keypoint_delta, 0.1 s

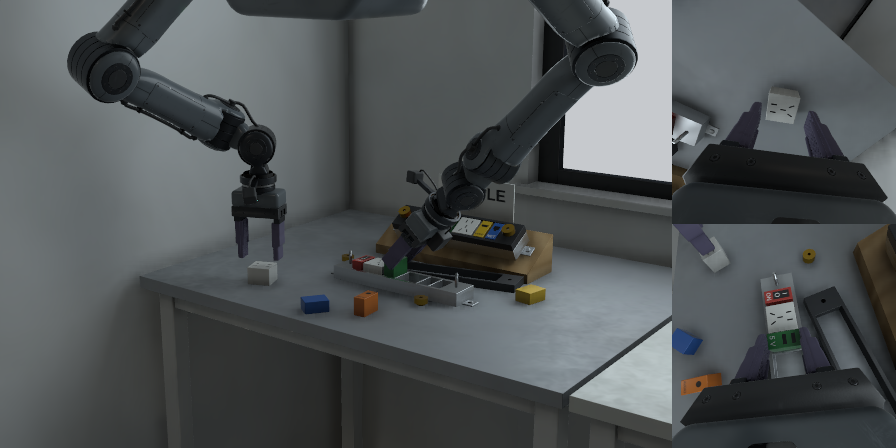R 113 551 1828, -52 75 42, 63 0 78, 44. L -151 550 1872, 0 100 0, -96 0 29, 61. Base. Camera 611, 0 26 97, 100 1 0

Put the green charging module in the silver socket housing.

R500506500505500508492500493 L500500500 B500500500
